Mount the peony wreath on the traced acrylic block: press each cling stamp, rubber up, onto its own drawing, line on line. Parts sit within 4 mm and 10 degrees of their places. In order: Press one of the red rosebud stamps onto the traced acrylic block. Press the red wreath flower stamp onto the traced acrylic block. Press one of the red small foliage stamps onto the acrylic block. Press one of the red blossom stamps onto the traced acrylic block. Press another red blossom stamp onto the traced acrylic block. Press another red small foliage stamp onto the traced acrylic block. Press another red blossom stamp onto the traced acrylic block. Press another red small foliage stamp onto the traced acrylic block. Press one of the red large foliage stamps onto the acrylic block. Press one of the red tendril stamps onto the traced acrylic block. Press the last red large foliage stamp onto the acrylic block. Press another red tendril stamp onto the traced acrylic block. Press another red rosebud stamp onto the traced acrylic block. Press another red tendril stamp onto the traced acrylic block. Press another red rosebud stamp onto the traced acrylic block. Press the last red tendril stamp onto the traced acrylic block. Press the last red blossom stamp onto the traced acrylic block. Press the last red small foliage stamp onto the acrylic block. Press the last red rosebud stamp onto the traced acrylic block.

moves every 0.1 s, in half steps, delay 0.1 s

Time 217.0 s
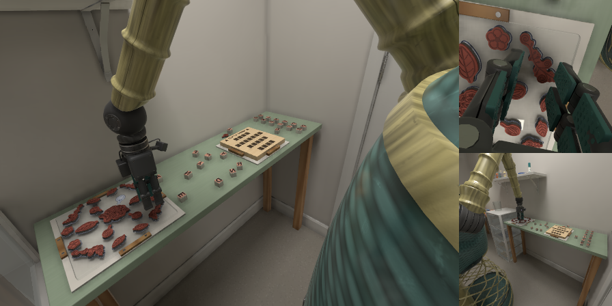C531 R439596363497600498562500421036e516447349

R535492602
R537492602502496499500
R537492600502496499500e540508559
R537494602502496499500
R537498602502496499500
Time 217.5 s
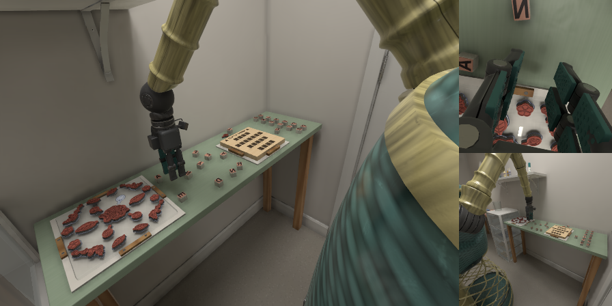C531 R449594391498600498565500424036e527449365

R535498600502494499500
R535498600501494498500e537520556
R537500600501494498500
R537502600502494499500
R535500600502494499500
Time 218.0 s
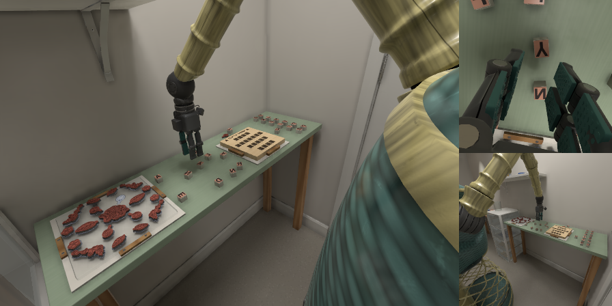C531 R460593419499600498569500427036e538454380

R537502600502494499500e536530554
R537506602502494499500
R537506602502492499500
R535506600502492499500
R534506598502492499500e531540550
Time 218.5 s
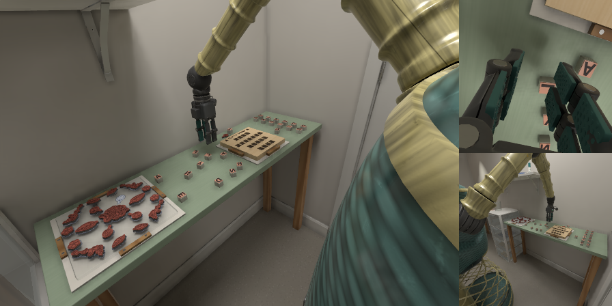C531 R470594447499600499574500432036e547463394

R537508600502492499500e531544550
R536510596502490499500e525542543
R530508585502490499500e519540538
R524506568502492499500e515532529
R520506555502492499500e510528522
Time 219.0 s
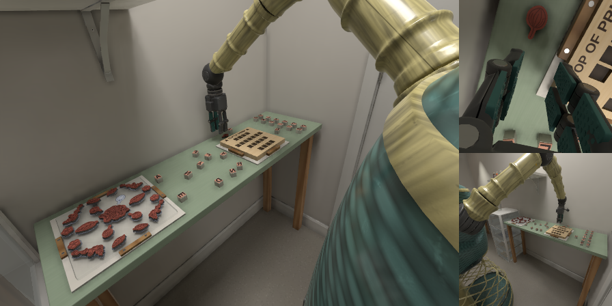C531 R479597473500600499579500439036e553475406

R515502537502492499500e508518514
R508500523e505510509
R502498508
hold
hold
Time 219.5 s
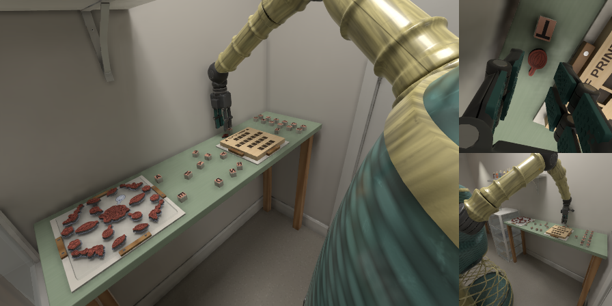C531 R482597480500600499582500442036e555478409

hold
hold
hold
R498498499
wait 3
R499514498500502500500
R499532496500504500500
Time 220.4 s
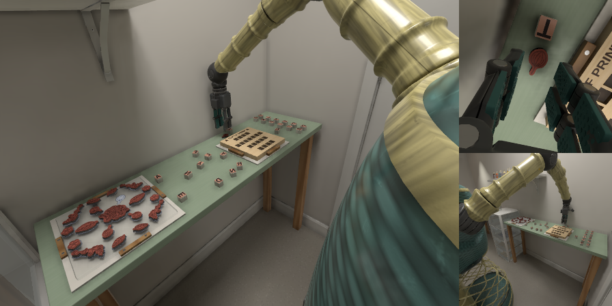C531 R482598480500600500581500442036e554478409

R499542496500504500500
R499540498
R500532500
R500522500
R499514498
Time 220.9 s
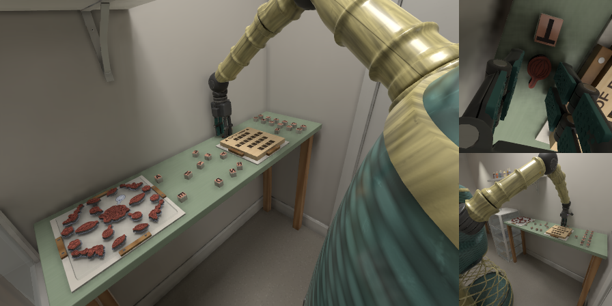C531 R482608480500600500580500440036e551483411

R499506498
hold
R500500500500500500464
hold
hold
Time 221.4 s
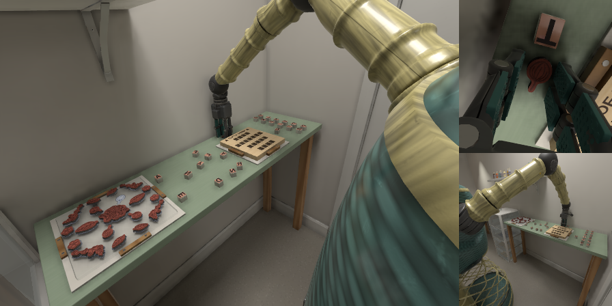C531 R481609480500600499580500440024e551483411

R499498498
hold
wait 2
R500486500
R499470498e511486495
R499456496e514480492
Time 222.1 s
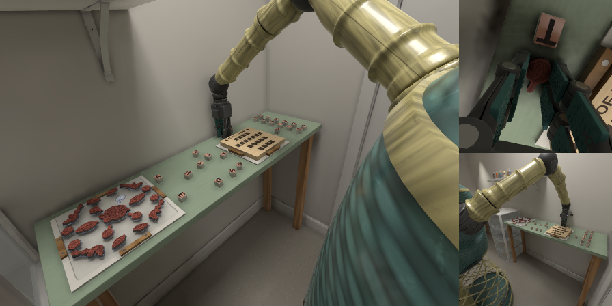C531 R481607480500600500580500440024e552482410

R497452490500498500500e513474486
R487456477500492500500e508472483
R480466458500488500500e503472480
R470476438500484500500e496470478
R462486424498482501500e489470476
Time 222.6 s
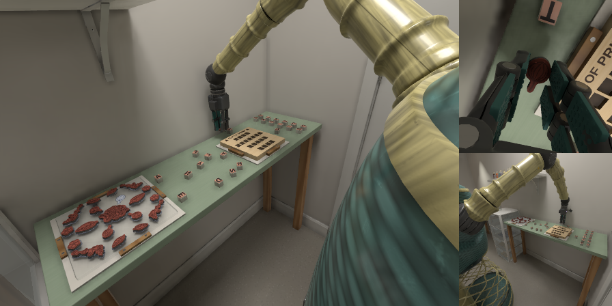C531 R478597473500600500584500446024e553474405

R457490414498482501500e484470473
R453490409498482501500e482472472
R452490405498482501500e479474471
R451490408498482501500e477478471
R449494408498482501500e473482472
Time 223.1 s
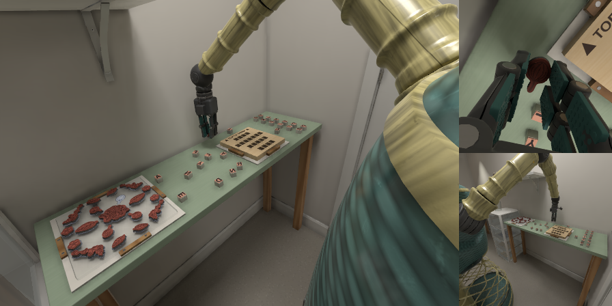C531 R466594449499600499592500461024e548466397

R448494411498482501500e471484473
R446494411498480501500e470486475
R444494414498480501500e466490476
R445498416498482501500e464494475
R443500416498482501500e462498475
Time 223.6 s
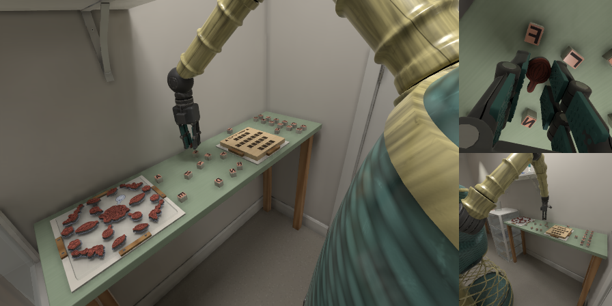C531 R451593425500600498598500479024e538462389

R439502417498482501500e458500477
R438502420498482501500e456504477
R436504422498482501500e454508478
R437506424498480501500e454510476
R435506425498480501500e452512476
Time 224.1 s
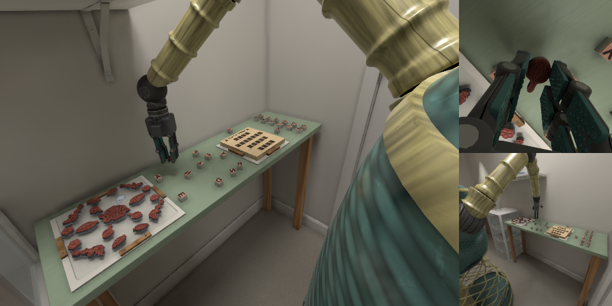C531 R434594403500600497600499496024e525464382

R433506425499482502500e450516477
R433508425501482502500e449518475
R434510427500482500500
R433508434498482501500
R439508438498482501500
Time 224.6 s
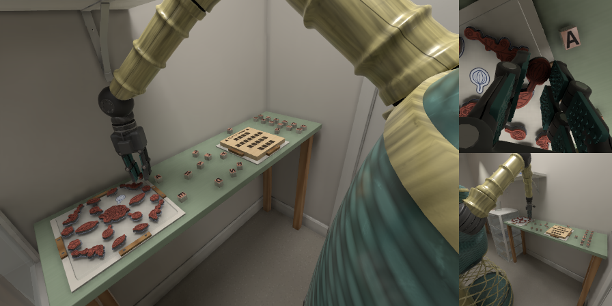C531 R416596383501600497599499514024e510469375

R450508450498484501500
R462506461498484501500e473520493
R474504474499488502500e484516501
R483502484501492502500e491508498
Re496504499
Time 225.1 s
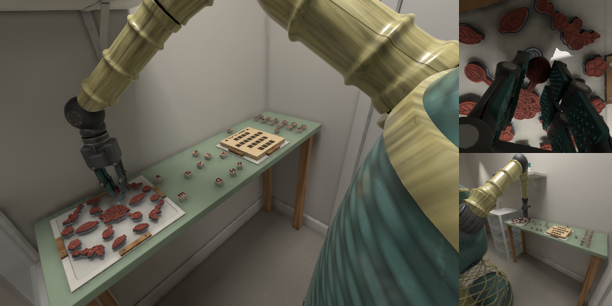C531 R404598372501600496596500528024e503474372

hold
hold
hold
hold
R502500499
hold
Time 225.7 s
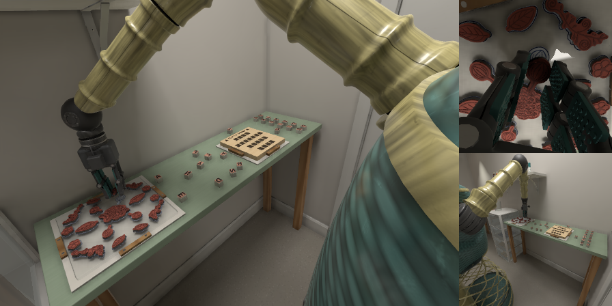C531 R404598372501600496596500529024e503474372

hold
hold
R498514501
R498526501
R498530501
R500524500
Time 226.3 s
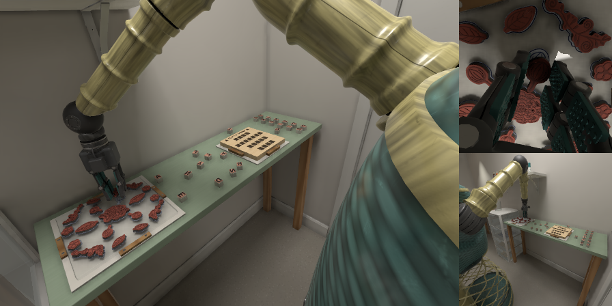C531 R404602372501600496596500528024e501476372

R500518500
R500514500
R499512498
R499510498
R499506498
